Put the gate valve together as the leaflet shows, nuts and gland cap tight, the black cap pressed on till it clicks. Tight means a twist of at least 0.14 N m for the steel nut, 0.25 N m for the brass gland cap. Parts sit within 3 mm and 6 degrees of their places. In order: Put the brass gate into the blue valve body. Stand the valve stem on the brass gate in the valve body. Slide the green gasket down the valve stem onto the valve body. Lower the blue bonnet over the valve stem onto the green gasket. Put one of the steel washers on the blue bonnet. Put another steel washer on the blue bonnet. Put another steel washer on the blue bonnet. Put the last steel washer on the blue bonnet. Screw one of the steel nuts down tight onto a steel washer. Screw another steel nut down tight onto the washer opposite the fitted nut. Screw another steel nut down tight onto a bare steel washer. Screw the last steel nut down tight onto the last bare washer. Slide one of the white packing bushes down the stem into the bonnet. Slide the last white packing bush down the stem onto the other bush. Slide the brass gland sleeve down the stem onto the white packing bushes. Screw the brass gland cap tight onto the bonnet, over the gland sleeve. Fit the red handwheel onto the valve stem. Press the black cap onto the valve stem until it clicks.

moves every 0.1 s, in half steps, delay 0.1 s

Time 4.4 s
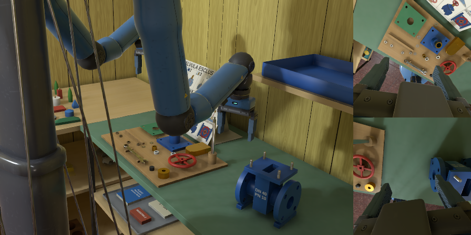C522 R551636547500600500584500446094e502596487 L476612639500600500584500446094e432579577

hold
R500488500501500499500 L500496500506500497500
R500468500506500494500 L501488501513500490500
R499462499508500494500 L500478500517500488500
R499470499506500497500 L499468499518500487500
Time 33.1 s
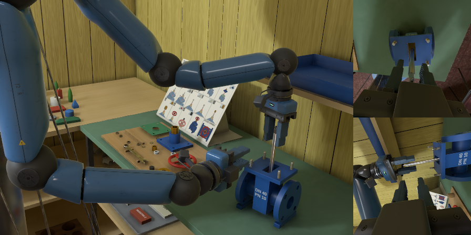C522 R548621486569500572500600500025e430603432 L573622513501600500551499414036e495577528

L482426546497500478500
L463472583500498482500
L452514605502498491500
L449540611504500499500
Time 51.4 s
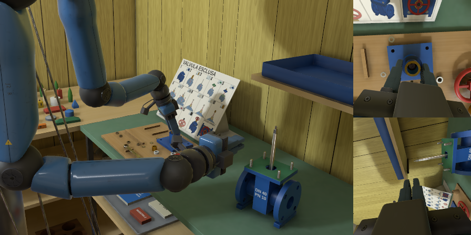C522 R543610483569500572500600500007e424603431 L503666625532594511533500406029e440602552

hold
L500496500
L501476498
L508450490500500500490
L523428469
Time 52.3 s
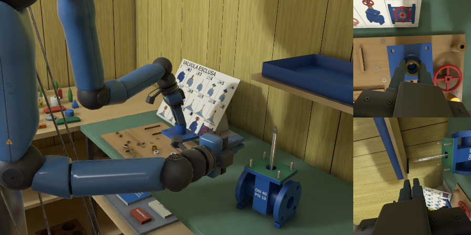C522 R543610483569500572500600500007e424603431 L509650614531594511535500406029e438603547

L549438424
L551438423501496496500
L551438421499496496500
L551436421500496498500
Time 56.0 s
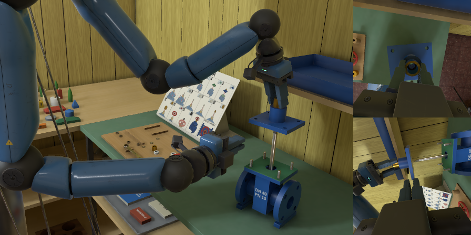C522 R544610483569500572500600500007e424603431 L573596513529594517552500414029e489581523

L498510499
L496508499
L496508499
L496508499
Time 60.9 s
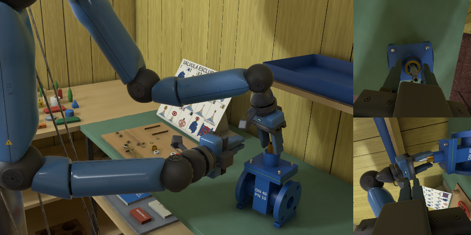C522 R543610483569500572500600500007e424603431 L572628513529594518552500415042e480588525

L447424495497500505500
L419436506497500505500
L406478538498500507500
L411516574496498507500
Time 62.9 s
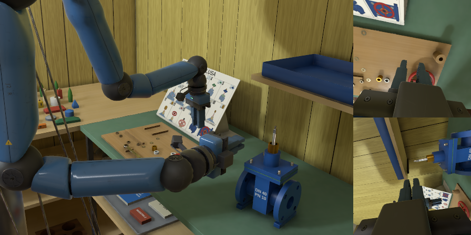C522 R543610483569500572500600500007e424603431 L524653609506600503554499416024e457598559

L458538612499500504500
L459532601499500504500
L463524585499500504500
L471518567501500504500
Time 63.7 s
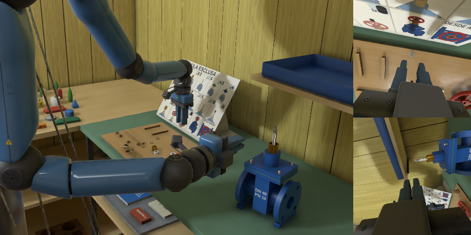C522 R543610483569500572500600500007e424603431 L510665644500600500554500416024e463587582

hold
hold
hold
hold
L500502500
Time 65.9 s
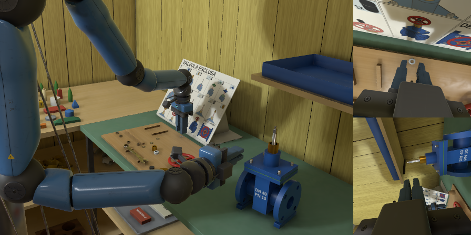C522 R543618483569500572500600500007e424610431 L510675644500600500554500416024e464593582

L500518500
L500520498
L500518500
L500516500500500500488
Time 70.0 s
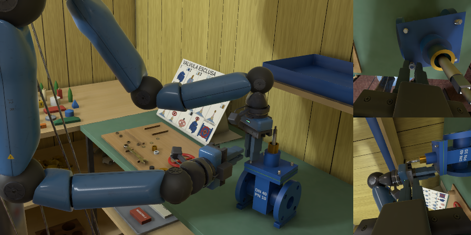C522 R543618483569500572500600500007e424610431 L559638515500600500545500411014e482595530

L498510499
L498510500
L498510500
L500510500
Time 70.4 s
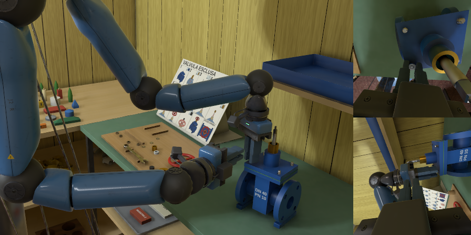C522 R543618483569500572500600500007e424610431 L558640515500600500545500411014e481595530

L500506500
hold
hold
L500500500500500500510
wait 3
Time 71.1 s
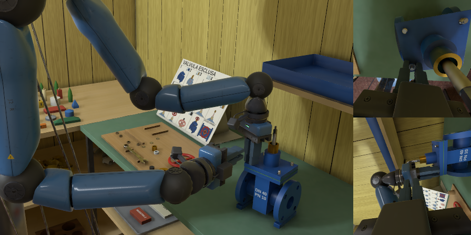C522 R543618483569500572500600500007e424610431 L558642515500600500545500411014e481595530

hold
hold
L495488505
L487468516
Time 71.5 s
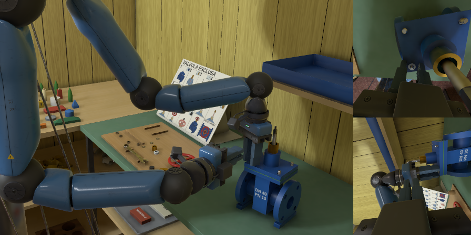C522 R543618483569500572500600500007e424610431 L558641515500600500545500411024e481596530

L471470540500502500500
L447492575
L432514599
L427528605
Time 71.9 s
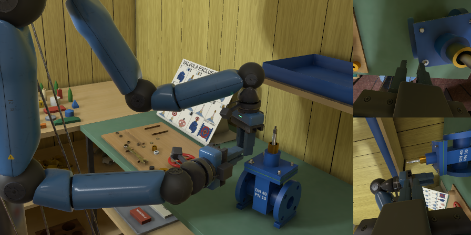C522 R543618482569500572500600500007e424610431 L550638526500600500544500410024e471601536

L425534605500502500500
L427536603
L428538600
L428538600500502502500
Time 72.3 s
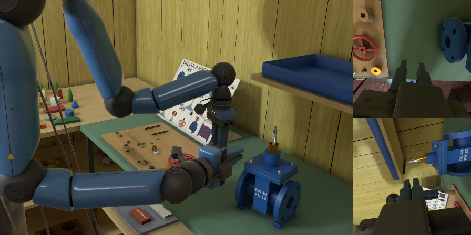C522 R543618483569500572500600500007e424610431 L534645549500600499543499410024e455607543

L429536602
L429536602502502500500
L427538603
L427538603502502501500
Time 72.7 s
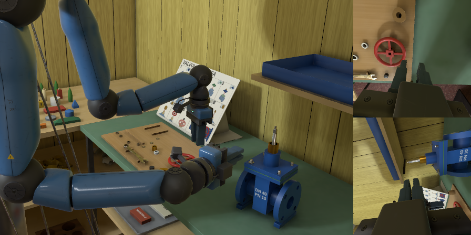C522 R543618483569500572500600500007e424610431 L520652569500600499542499409024e446609545

L427538603502502501500
L429536602502502500500
L429536604
L429536604502502501500
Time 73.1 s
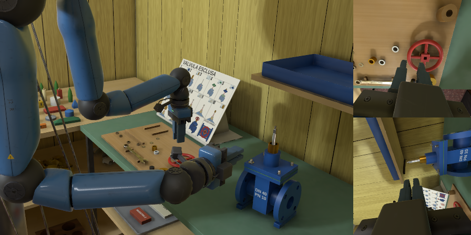C522 R543618483569500572500600500007e424610431 L504660591501600499541499409024e439610545

L429536602
L430534600502502501500
L438530590
L447526575
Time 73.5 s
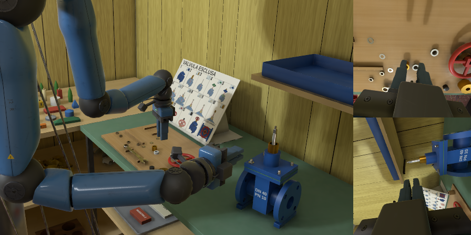C522 R543618483569500572500600500007e424610431 L489668613500600499539499408024e440610550

L461518557
L474510537
L487506522
hold
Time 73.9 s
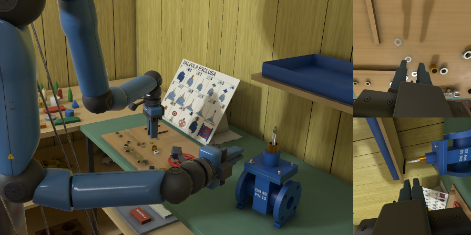C522 R543618483569500572500600500007e424610431 L480672626500600500539500408024e441609556

hold
hold
L499508502
L499516504
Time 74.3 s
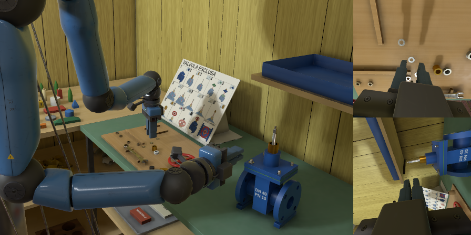C522 R543618483569500572500600500007e424610431 L479672627500600500539500408024e441608557

L499518502
L500518502500502500500
L500520500
L500518500
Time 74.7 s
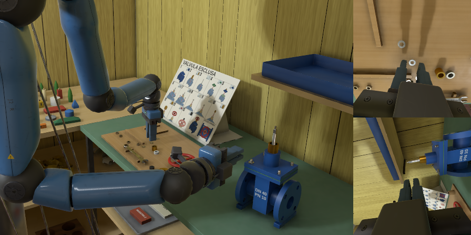C522 R543618483569500572500600500007e424610431 L479676627500600500539500408024e441608557

L500518498
L500516500500500500488
hold
hold
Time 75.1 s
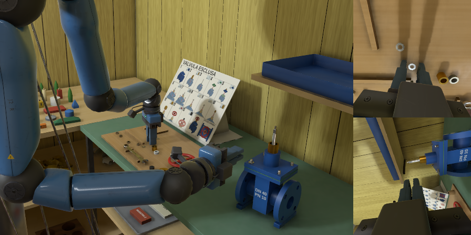C522 R543618483569500572500600500007e424610431 L479680627500600500538500408024e442608558

L500502500
L500498500
L505478495
L515454484500500500497
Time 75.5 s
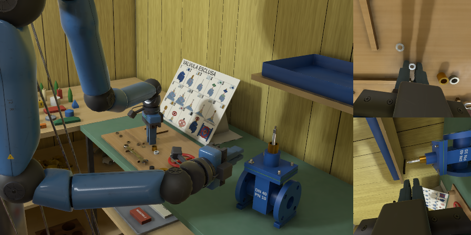C522 R543618483569500572500600500007e424610431 L479680627500600500538500408014e442608558

L539442457500502500500
L563440431500506500500
L576448415500506500500
L583454409500506500500
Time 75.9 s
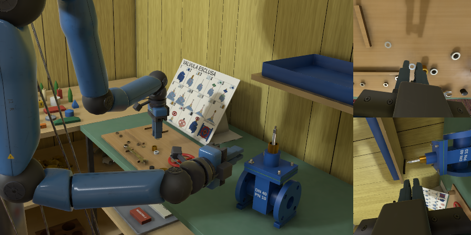C522 R543618483569500572500600500007e424610431 L487669619500600500536500407014e441609553

L585460409498508500500
L586462408498508499500
L586462408498508499500
L586462407498510499500
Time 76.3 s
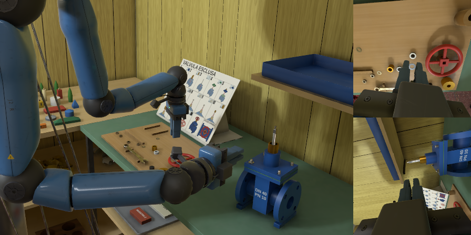C522 R543618483569500572500600500007e424610431 L505660599500600501532501405014e443609549

L586462407498510500500
L586462407498508500500
L588462406498508499500
L586462407500508498500
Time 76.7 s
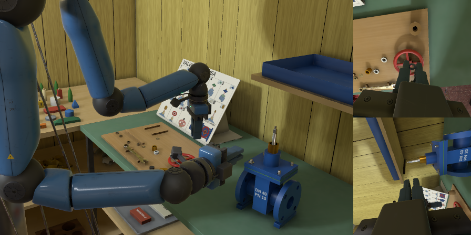C522 R543618483569500572500600500007e424610431 L524651578499600500525501403014e452608548

L586462407500508500500
L586462407498510500500
L586464407498510499500
L586466407498508499500
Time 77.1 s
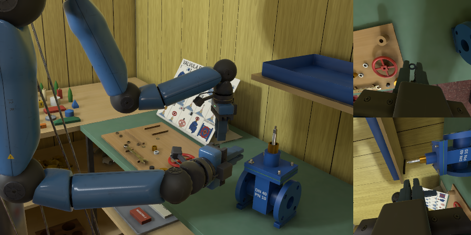C522 R543618483569500572500600500007e424610431 L545642556499600500518501402014e471602544

L585472409498506500500
L581480412500506500500
L571490422500506498500
L557498438
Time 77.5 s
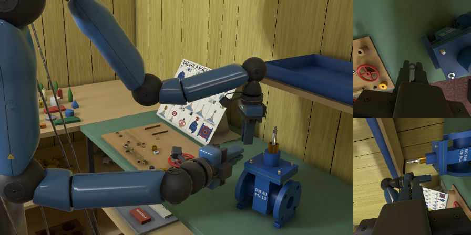C522 R543618483569500572500600500007e424610431 L561637538499600500513501401014e483595539

L539504457500502498500
L523506476500502498500
L510502489
L503500497
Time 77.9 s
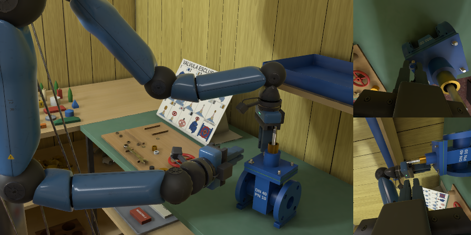C522 R543618483569500572500600500007e424610431 L570638528500600500511501401014e491588535

hold
hold
hold
L498504500
L496508501
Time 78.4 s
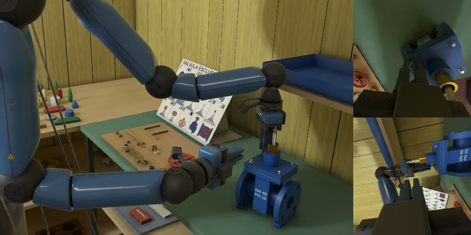C522 R543618483569500572500600500007e424610431 L571638528500600500511500401014e492588535

L498510500
L498510500
L500510500
L500510500
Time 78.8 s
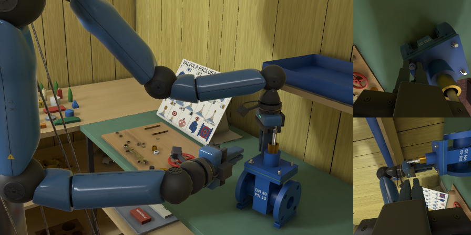C522 R543618483569500572500600500007e424610431 L571640528500600500511500401014e491588535

hold
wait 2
L498500500500500500510
hold
hold
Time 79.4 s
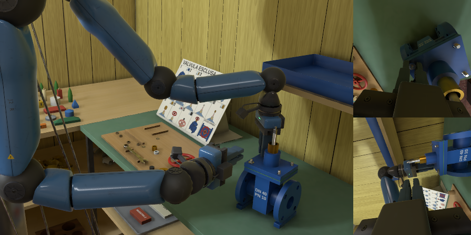C522 R543618483569500572500600500007e424610431 L570642528500600500511500401014e491589535

hold
hold
hold
L495488505
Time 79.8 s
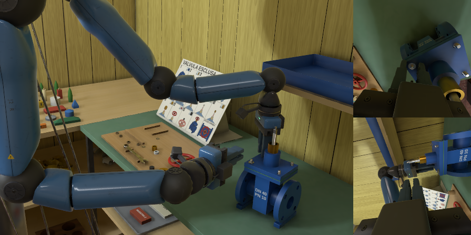C522 R543618483569500572500600500007e424610431 L570642528500600500511500401024e491589535

L486468512500502500500
L465470531500510500500
L434492560500518500500
L414514577500522500500
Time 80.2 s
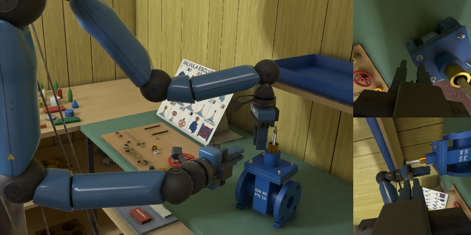C522 R543618483569500572500600500007e424610431 L565637533500600500506500400024e488591536

L407528583500526502500
L408534585500528502500
L409536582500530502500
L411538580500532502500
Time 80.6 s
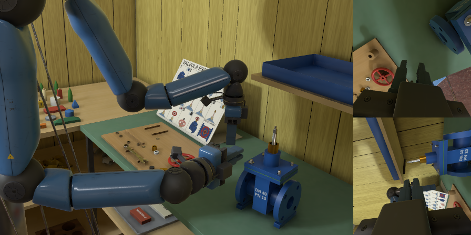C522 R543618483569500572500600500007e424610431 L545643551500600500486500401024e470602543

L411538582500532500500
L409538582500532500500
L407538583502532501500
L409538582502534501500
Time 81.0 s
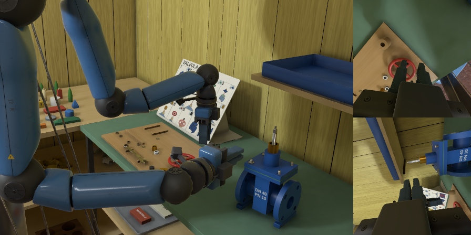C522 R543618483569500572500600500007e424610431 L523652571500600499459499409024e449609546

L411538582502534500500
L411536580502532500500
L409536580502532501500
L409536582502532501500
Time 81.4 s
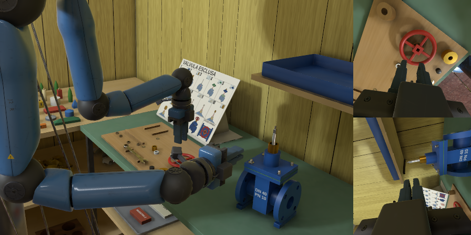C522 R543618483569500572500600500007e424610431 L503660589500600499438500422024e438610544

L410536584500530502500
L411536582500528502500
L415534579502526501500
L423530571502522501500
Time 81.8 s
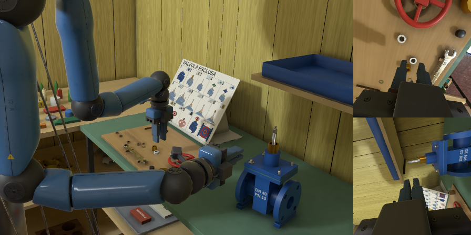C522 R543618483569500572500600500007e424610431 L486667604500600499424499435024e435610543

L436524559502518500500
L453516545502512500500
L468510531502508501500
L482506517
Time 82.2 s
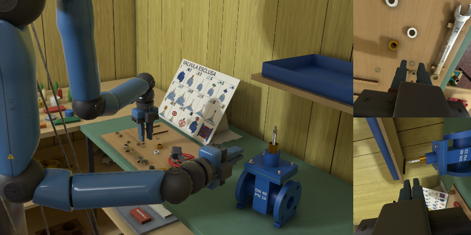C522 R543618483569500572500600500007e424610431 L473672616501600499417500445024e435610545

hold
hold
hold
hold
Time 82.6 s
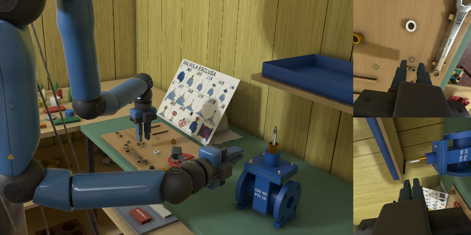C522 R543618483569500572500600500007e424610431 L472672617500600500416500446024e435610546

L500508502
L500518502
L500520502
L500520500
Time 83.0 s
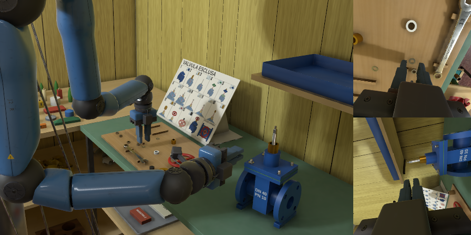C522 R543618483569500572500600500007e424610431 L472675618500600500416500446024e435610547

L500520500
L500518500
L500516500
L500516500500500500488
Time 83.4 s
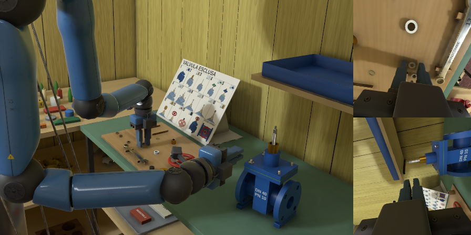C522 R543618483569500572500600500007e424610431 L472680617500600500416500446024e436610547

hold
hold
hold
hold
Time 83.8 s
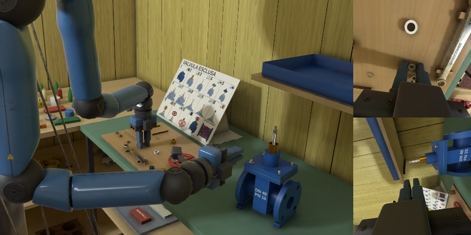C522 R543618483569500572500600500007e424610431 L472680617500600500416500446015e436610547

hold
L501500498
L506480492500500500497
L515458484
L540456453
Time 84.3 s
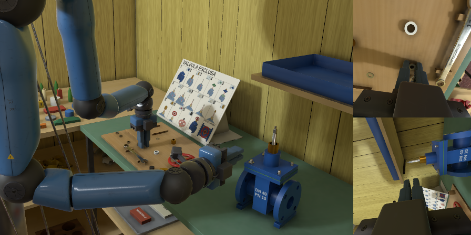C522 R543618483569500572500600500007e424610431 L473677616500600500416500446014e435610546

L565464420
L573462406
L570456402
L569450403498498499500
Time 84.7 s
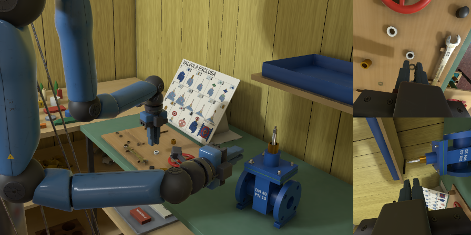C522 R543618483569500572500600500007e424610431 L487668600500600501416500446014e432610540

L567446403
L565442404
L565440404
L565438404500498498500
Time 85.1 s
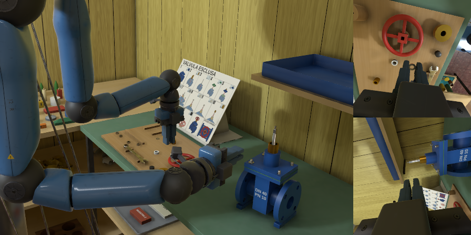C522 R543618483569500572500600500007e424610431 L499658581500600500416500445014e431610540

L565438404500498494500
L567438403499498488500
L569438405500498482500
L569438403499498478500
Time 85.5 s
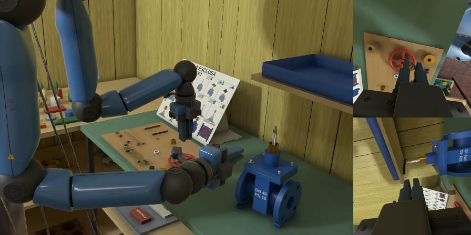C522 R543618483569500572500600500007e424610431 L513644560504600502417505444014e437610541

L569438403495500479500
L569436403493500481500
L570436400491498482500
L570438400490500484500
